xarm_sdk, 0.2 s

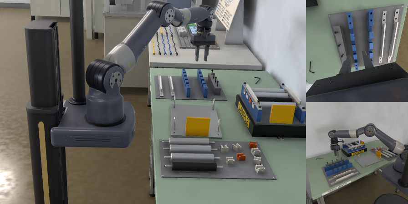R 493 481 154, 0 0 -100, -98 -18 0, 34. Base. Camera 181 -1448 756, 4 92 -40, 100 -3 4
arm.set_servo_cartesian([493.0, 480.7, 154.0, 179.8, -0.1, -79.6])
arm.set_gripper_position(260)
base.move(0.0, 0.0, 0.0)

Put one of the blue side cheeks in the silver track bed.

arm.set_servo_cartesian([507.1, 486.0, 128.9, 180.4, 0.2, -89.1])
base.move(0.0, -0.1, 0.0)
